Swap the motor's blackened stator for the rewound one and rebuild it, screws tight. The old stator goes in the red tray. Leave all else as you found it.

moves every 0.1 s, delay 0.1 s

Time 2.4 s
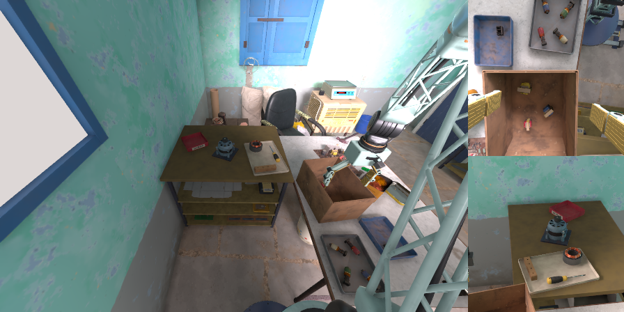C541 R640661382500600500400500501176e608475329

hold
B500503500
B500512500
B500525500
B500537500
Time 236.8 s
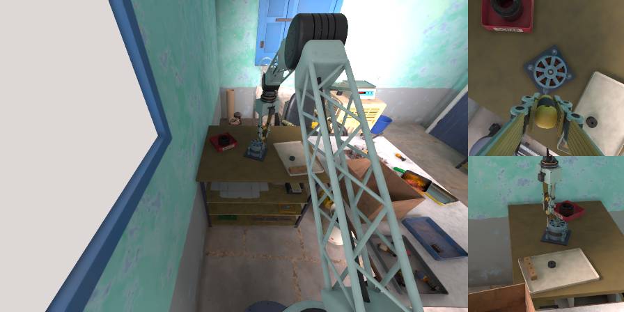C541 R552655485500600501593499537030e553515380

R501501500500513501500
R500498500500502500500
R500496501499490500500
R499495500500475500500
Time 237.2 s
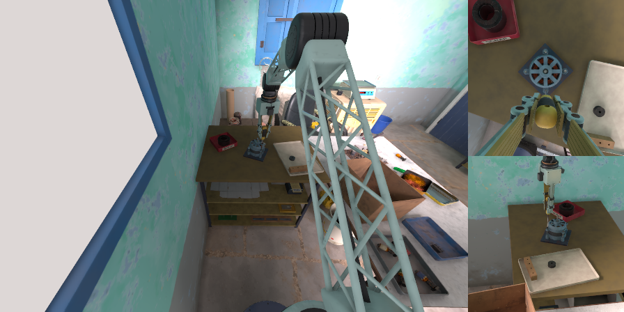C541 R552654485500600501597500524030e553515379

R500497500500464500500
R500498499500460500500
R500499500500460500500
R500500500500460500500
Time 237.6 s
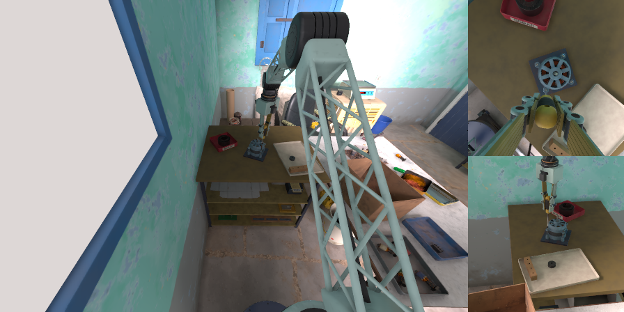C541 R552653485500600500572500569030e553514379

R500500500500459500500
R500500499500459500500
R500500499500459500500
R500500500500459500500
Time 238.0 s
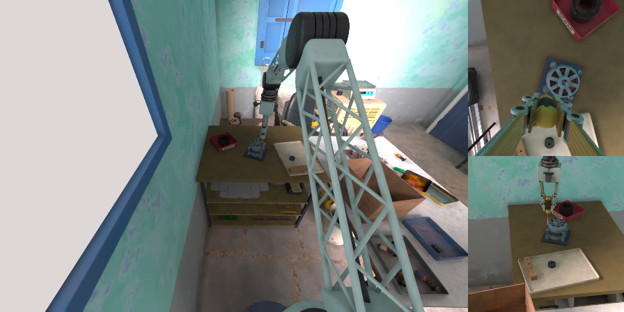C541 R552653484499600500519500598030e553515379

R500500500500460500500
R500501500500460500500
R500500499500459500500
R500499500500459500500
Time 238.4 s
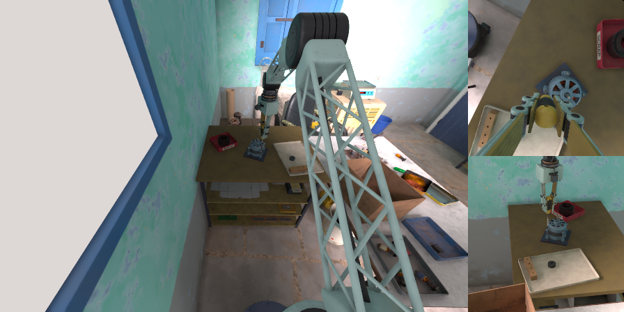C541 R552653484499600500459500591030e554515379

R500500500500460499500
R500501500500459499500
R500500499500459500500
R500499499500459500500
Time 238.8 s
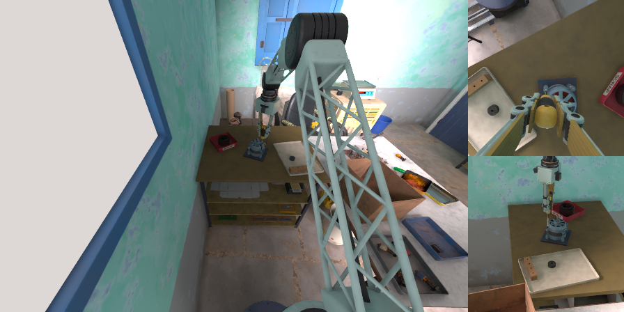C541 R552654484500600500414500551030e553515379

R501500500500460500500
R500500500500460500500
R500500500499459500500
R500499500500459500500
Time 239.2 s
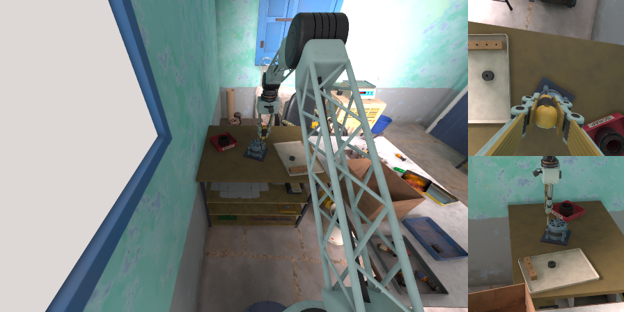C541 R552653484500600500400500492030e553515379

R501500501500459500500
R501500500500459500500
R500500500500459500500
R500500500500460500500
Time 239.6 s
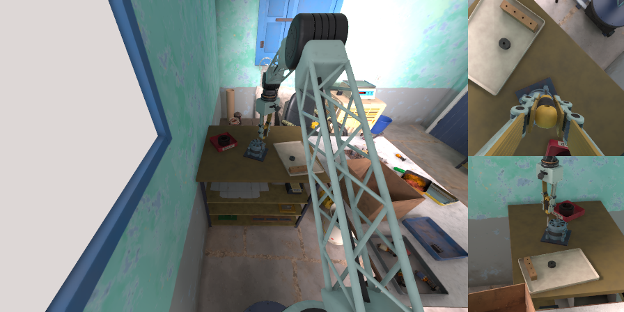C541 R552654484500600499423500436030e553515380

R500500501500459500500
R500500501500459500500
R500500500500459500500
R500500500501460500500
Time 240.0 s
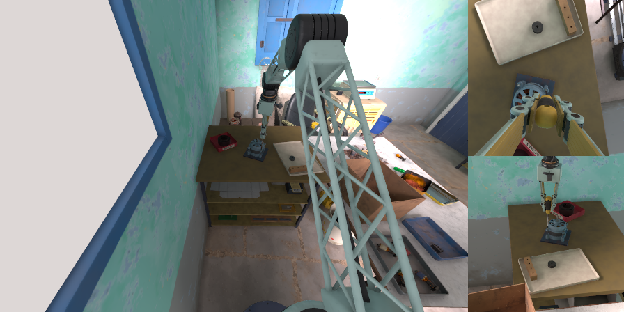C541 R552654485500600499474500404030e553515380

R500502500500464500500
R500504500500473500500
R500505501500484500500
R500503500500493500500
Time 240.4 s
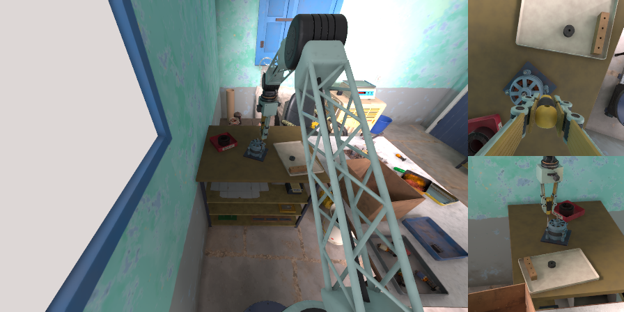C541 R552655485501600500521500402030e553515380

R500502500
hold
hold
R500502500500518500500
R500502500500534500500
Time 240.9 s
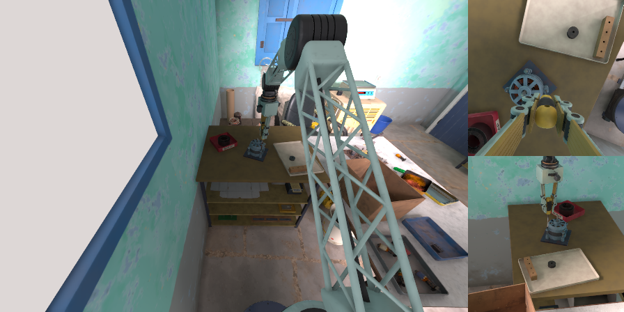C541 R552655485500600500524500403030e553516380

R500502499500541500500
R500502499500542500500
R500502499500542500500
R500502500500542500500
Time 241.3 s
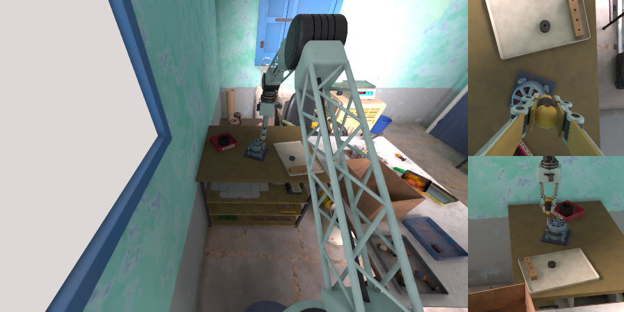C541 R552655485501600500471500404030e553515380

R500502500500541500500
R500502500500541500500
R500502500500542500500
R500502500500542500500
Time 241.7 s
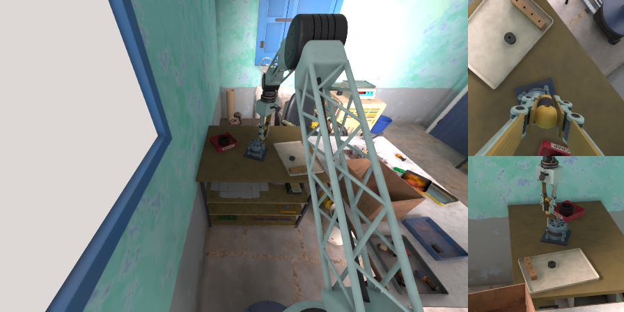C541 R552655484500600500421500438030e553515380

R500502500500542500500
R500502500500541500500
R500502500500541500500
R500502500500542500500
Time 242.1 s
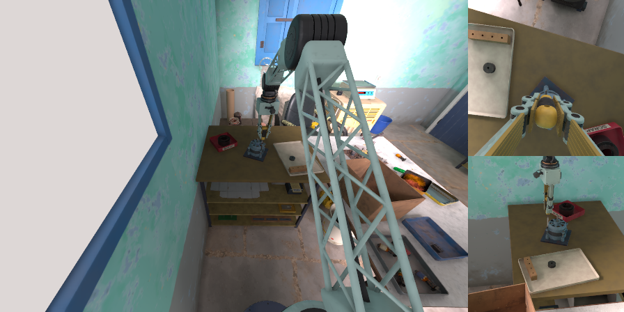C541 R552655484500600500400500494030e553516380

R500502500500542500500
R499502500500541500500
R499502500500542500500
R500502500500542500500
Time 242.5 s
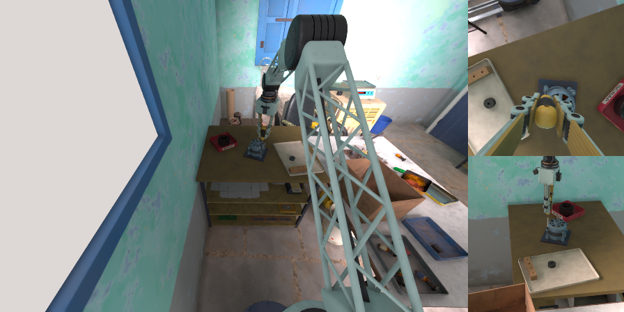C541 R552655484500600500415500552030e553516380

R500502500500542501500
R500502500500541501500
R500502500500541500500
R499502500500542500500
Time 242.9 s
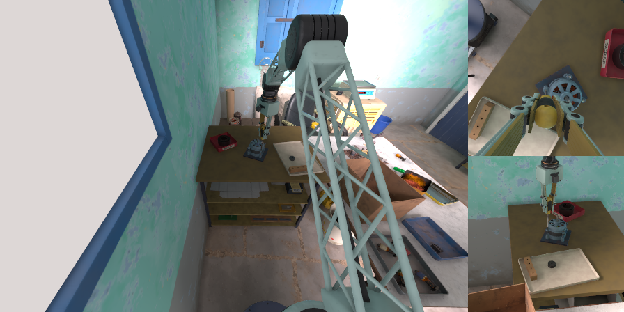C541 R552655485499600500460500592030e553516380

R500502500500542500500
R500502500500542501500
R500502501500542501500
R500502501500541500500
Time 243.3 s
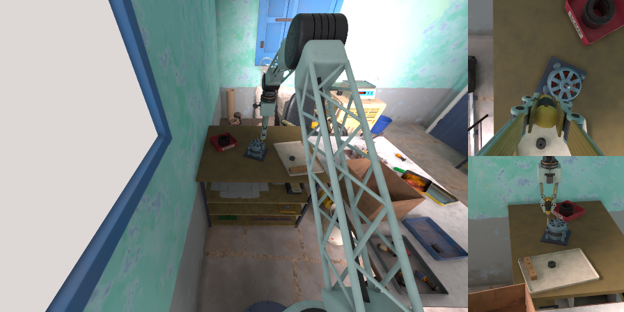C541 R552655485500600501519500598030e553515380

R500502501500538500500
R500502500500525500500
hold
hold
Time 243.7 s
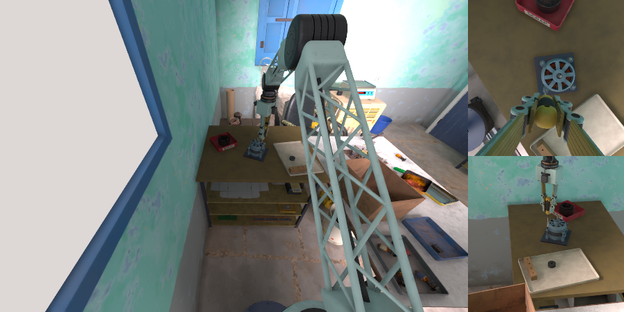C541 R552655485500600500564500577030e553515380

R500502500500501500500
hold
R500501500
R500496500500497500500
R500491500500490500500
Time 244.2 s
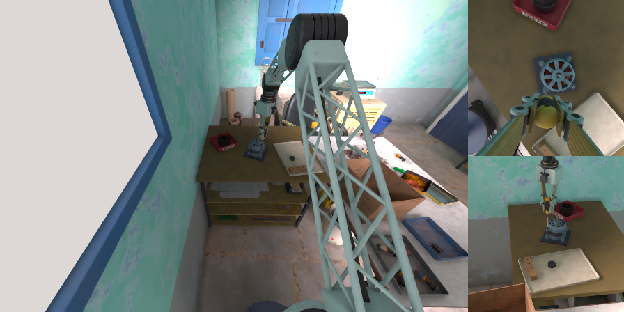C541 R552655485500600501565500576030e553515380

R499487500500477500500
R499488500499465500500
R498491499499460500500
R495495498500459500500
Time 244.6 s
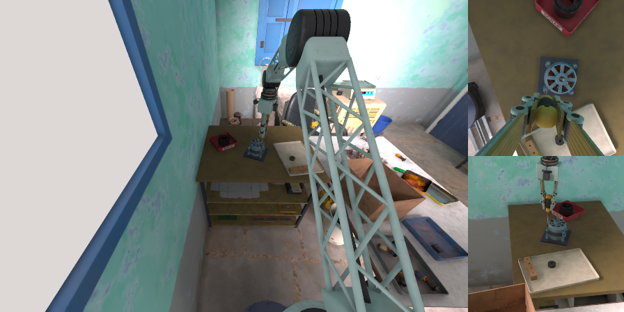C541 R552650485500600500538500593030e553513378

R492498496500458500500
R489499496500458500500
R487499497500458500500
R484499498500458500500
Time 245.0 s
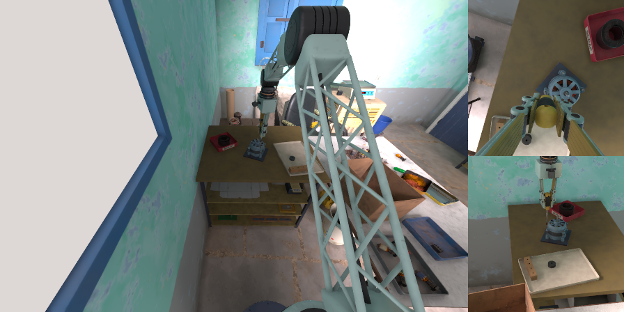C541 R549649483500600500476500597030e551512377

R482500501500457500500
R480500503499456500500
R478500506499456500500
R478500511500457500500
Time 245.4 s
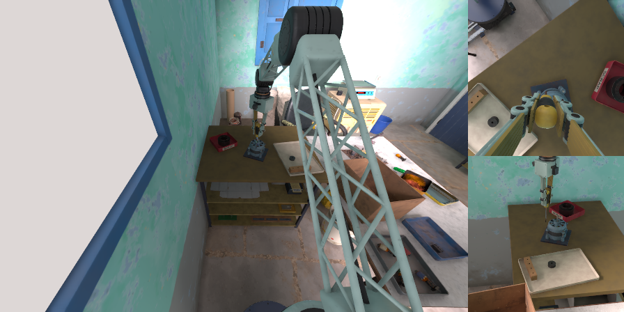C541 R541649483500600500423500563030e547513378

R479501514500457500500
R482501518500458501500
R485500522501458501500
R489500524501459501500
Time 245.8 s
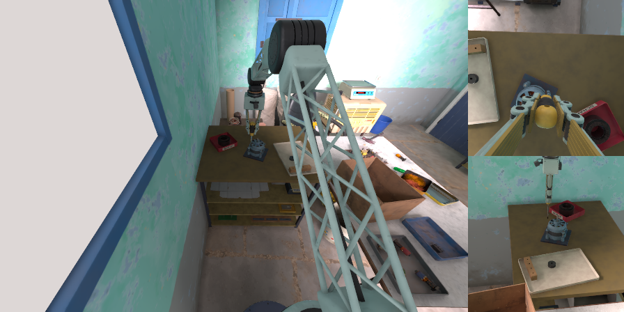C541 R532649489501600499400501504030e542519382

R493501525501459501500
R498502526501460501500
R502501525501460501500
R505500524502460500500
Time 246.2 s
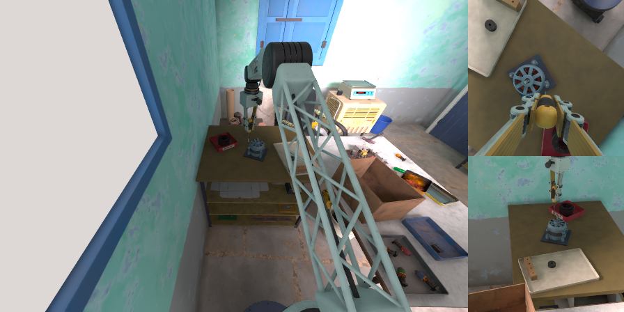C541 R529649500500600498416499446030e540532388

R508500522502460500500
R511500520501460500500
R513501516501461500500
R513501514501461500500
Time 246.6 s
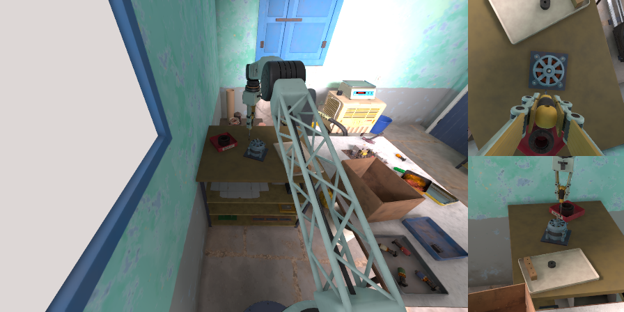C541 R532649509501600499462499408030e542544394

R512500511501461500500
R511500509500460500500
R511501506500460500500
R509502505500460500500
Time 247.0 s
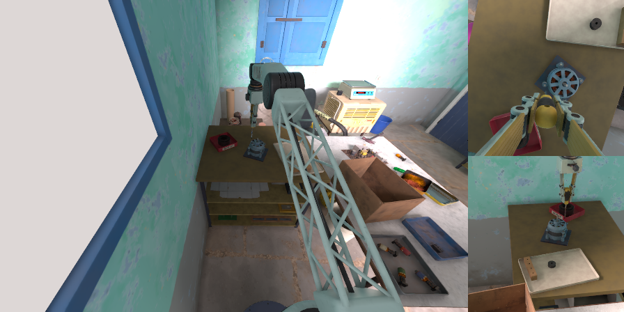C541 R537649514500600499520499402030e545553397

R506503503501460500500
R504504502501461500500
R502505501500469500500
R500505501500479500500
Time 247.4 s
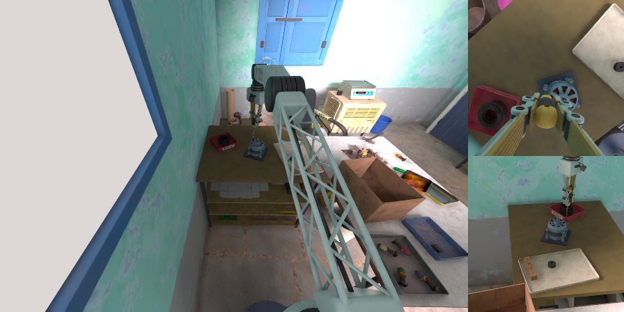C541 R540650515500600500572500430030e546555398

R499505500500489500500
R500501499
hold
R500499500500500500500
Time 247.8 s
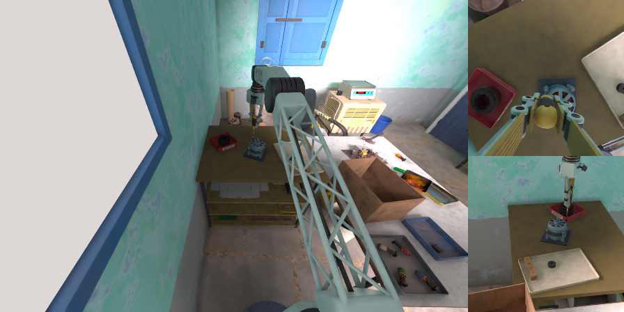C541 R540652515500600500584500446030e546556398

R500500500
R500503500
R500506500
R500507500
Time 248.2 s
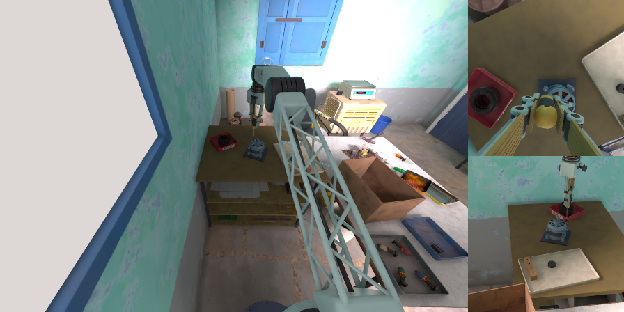C541 R540652515500600500584500446030e546556398

R500506500500501500500
R500503500500509500500
R500502500500516500500
R500502500500513500500
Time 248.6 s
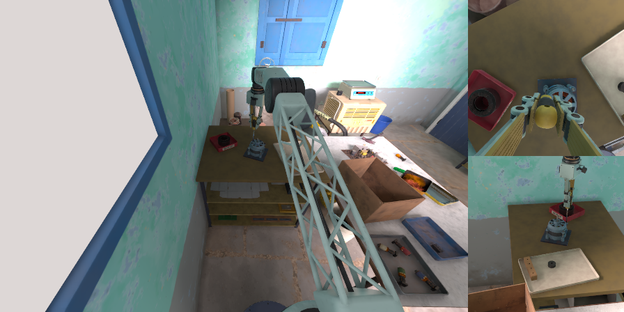C541 R540654516500600500581500442030e546556398

hold
hold
R500502500500517500500
R500502500500535500500
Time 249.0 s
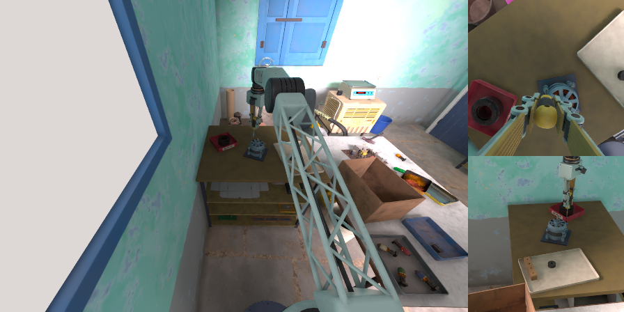C541 R540654516500600500574500433030e546556398

R500502500500542500500
R500502500500541500500
R500502500500541500500
R500502500500542500500
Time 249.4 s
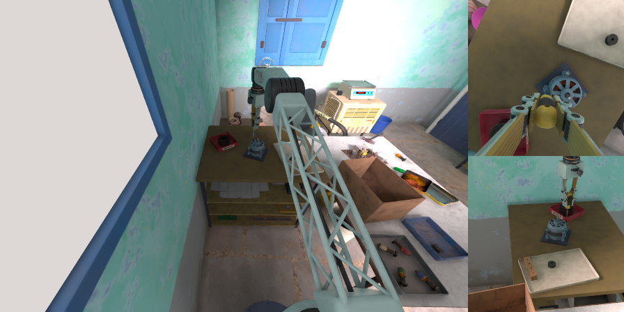C541 R540654515500600500527500404030e546556398

R500502499500542500500
R500502499500542500500
R500502500500542500500
R500502500500541500500
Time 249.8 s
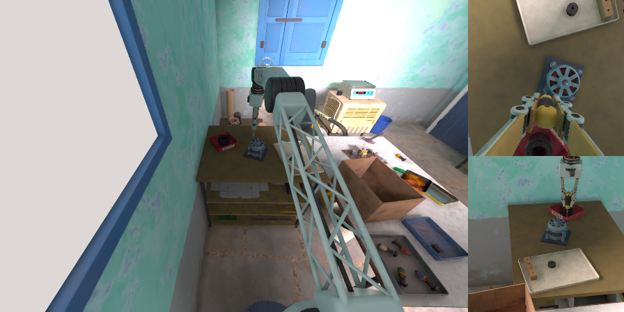C541 R540654515500600500466500406029e546556398

R500502500500542500500
R500502500500542500500
R500502500500542500500
R500502500500541500500
